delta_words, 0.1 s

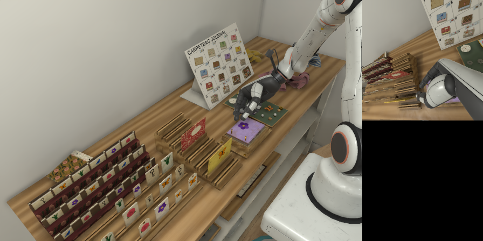R 207 689 831, -47 46 -75, -51 55 66, 3, tips 22 48 176, 22 84 178, 9 62 105, -14 57 94, -30 55 84. Base. Camera 1634, -2 65 76, 100 3 0

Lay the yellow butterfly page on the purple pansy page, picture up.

R left 14 up 6 near 30 tipaway 8 ccw 1 tipleft 7 open 1t501499500i500500500m500500500r500500500l501501500 B500500500
